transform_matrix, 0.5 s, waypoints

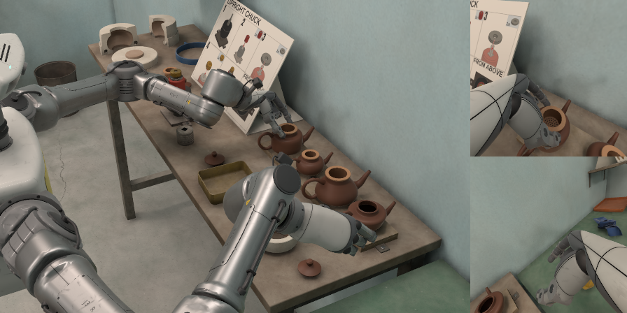R 612 -402 1032, 66 35 -67, 48 -88 1, 37, tips 13 14 134, 16 87 136, 7 47 80, -11 43 71. L 761 112 937, 45 -45 -77, -68 -73 3, 35, tips 13 -14 134, 17 -83 136, 7 -48 68, -12 -47 60. Base. Camera 81 -1075 1766, 34 76 -56, 91 -42 -3
right matrix: 0.586 0.477 0.656 0.612 0.324 -0.879 0.350 -0.402 0.743 0.007 -0.669 1.032; gripper: 0.037; thumb: 0.013 0.014 0.134; index: 0.016 0.087 0.136; middle: 0.007 0.047 0.080; ring: -0.011 0.043 0.071
left matrix: 0.581 -0.677 0.452 0.761 -0.507 -0.735 -0.450 0.112 0.637 0.032 -0.770 0.937; gripper: 0.035; thumb: 0.013 -0.014 0.134; index: 0.017 -0.083 0.136; middle: 0.007 -0.048 0.068; ring: -0.012 -0.047 0.060
base: 0.000 0.000 0.000

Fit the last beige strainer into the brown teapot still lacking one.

right matrix: 0.590 0.477 0.652 0.611 0.321 -0.879 0.353 -0.402 0.741 0.001 -0.672 1.032; thumb: 0.012 0.013 0.134; index: 0.016 0.088 0.136; ring: -0.011 0.043 0.070
left matrix: 0.580 -0.677 0.453 0.753 -0.508 -0.735 -0.449 0.127 0.637 0.031 -0.770 0.977; gripper: 0.049; thumb: 0.011 -0.005 0.134; index: 0.017 -0.095 0.136; middle: 0.007 -0.046 0.077; ring: -0.011 -0.044 0.068
